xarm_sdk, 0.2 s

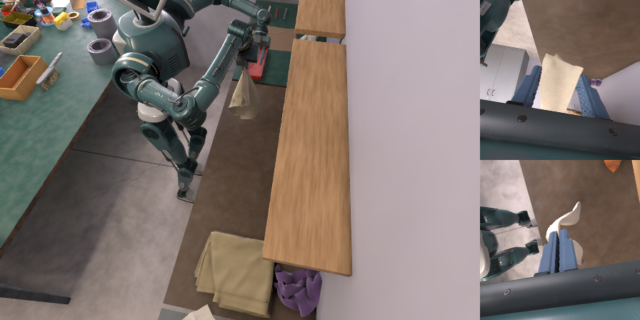R 415 -49 1250, 3 41 -91, 100 -6 0, 2. L 420 237 1055, -8 -73 -68, 99 -11 1, 50. Base. Camera 548 -892 1929, -9 52 -85, 98 18 0
right.set_servo_cartesian([414.9, -48.6, 1250.4, 179.9, -24.0, 86.6])
right.set_gripper_position(18)
left.set_servo_cartesian([419.9, 237.1, 1054.9, 179.5, 47.0, 83.2])
left.set_gripper_position(388)
base.move(0.0, 0.0, 0.0)

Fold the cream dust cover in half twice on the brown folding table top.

right.set_servo_cartesian([413.1, -50.9, 1243.5, 180.2, -23.1, 88.0])
right.set_gripper_position(28)
left.set_servo_cartesian([414.4, 223.7, 1019.1, 179.0, 51.7, 85.2])
base.move(0.0, -0.1, 0.0)
